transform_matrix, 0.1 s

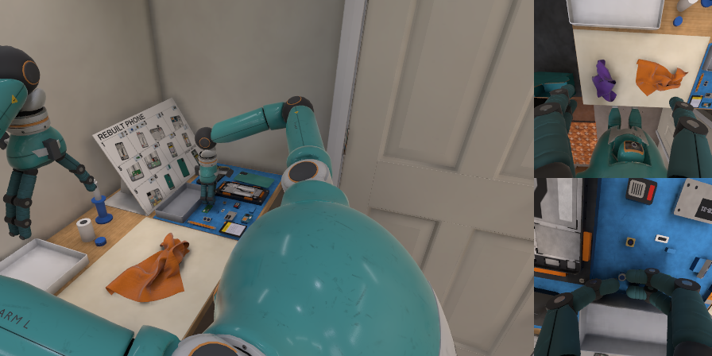R 464 -461 8, 0 0 -100, -26 96 1, 7, tips 0 -13 129, 12 11 130, -12 11 130. L 480 45 313, 0 0 -100, 0 -100 0, 126, tips 0 75 145, 12 -74 147, -12 -74 147. Base. Camera -37 379 664, 29 -81 -50, -94 -34 2
right matrix: -0.964 -0.264 -0.003 0.464 -0.264 0.964 0.005 -0.461 0.002 0.006 -1.000 0.008; gripper: 0.007; thumb: 0.000 -0.013 0.129; index: 0.012 0.011 0.130; middle: -0.012 0.011 0.130
left matrix: 1.000 0.001 0.001 0.480 0.001 -1.000 -0.001 0.045 0.001 0.001 -1.000 0.313; gripper: 0.126; thumb: 0.000 0.075 0.145; index: 0.012 -0.074 0.147; middle: -0.012 -0.074 0.147
base: 0.000 0.000 0.000

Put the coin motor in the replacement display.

right gripper: 0.000; thumb: 0.000 -0.008 0.129; index: 0.012 0.006 0.130; middle: -0.012 0.006 0.130
